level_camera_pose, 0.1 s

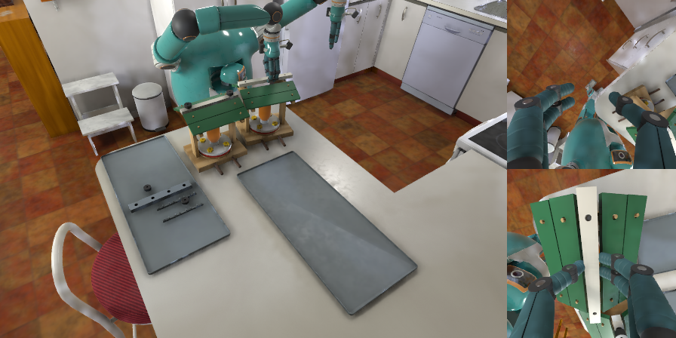R 63 615 1172, -1 100 -1, 33 -1 -94, 17, tips 0 -17 145, 12 17 146, -12 17 146. L 335 556 1366, 1 100 0, -29 0 -96, 50, tips 0 34 146, 12 -33 146, -12 -33 146. Base. Camera 874, 0 69 72, 100 0 0
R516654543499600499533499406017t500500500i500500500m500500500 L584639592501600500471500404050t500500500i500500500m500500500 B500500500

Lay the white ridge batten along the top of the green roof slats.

R516655543499600499533499406018t500498500i500502500m500502500
